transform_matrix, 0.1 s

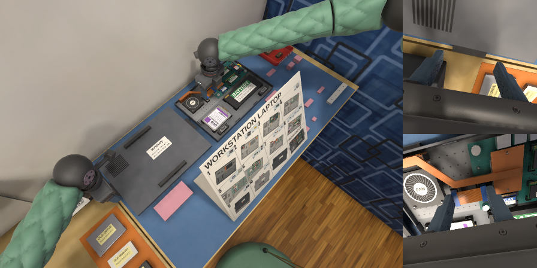R 771 -403 46, 0 1 -100, 1 -100 -1, 51. L 730 115 67, 0 0 -100, -100 0 0, 80. Base. Camera 401 -6 793, 31 -29 -90, -71 -70 -2
right matrix: 1.000 0.012 -0.001 0.771 0.012 -1.000 0.012 -0.403 -0.001 -0.012 -1.000 0.046; gripper: 0.051
left matrix: 0.000 -1.000 0.003 0.730 -1.000 0.000 0.000 0.115 0.000 -0.003 -1.000 0.067; gripper: 0.080
base: 0.000 0.000 0.000

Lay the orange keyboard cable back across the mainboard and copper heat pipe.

right matrix: 1.000 0.012 0.000 0.771 0.012 -1.000 0.012 -0.403 0.000 -0.012 -1.000 0.039; gripper: 0.039
left matrix: 0.000 -1.000 0.004 0.730 -1.000 0.000 -0.001 0.115 0.001 -0.004 -1.000 0.067
